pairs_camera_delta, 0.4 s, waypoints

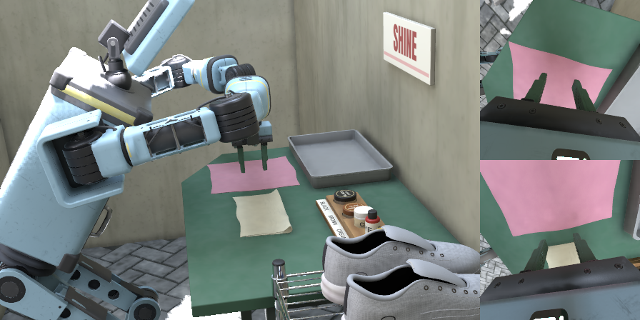R 38 19 1833, 9 94 33, 99 -12 7, 50. L 16 -53 2041, 7 94 33, 99 -10 8, 50. Base. Camera 694, -8 -94 -33

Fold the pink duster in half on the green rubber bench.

R: position x=-3 y=-5 z=+14 rotation rx=+0.2 ry=+0.0 rz=-0.1 | L: position x=-4 y=-5 z=+14 rotation rx=+0.2 ry=+0.0 rz=+0.1 | base forward=+0 left=+0 turn_left=+0.0
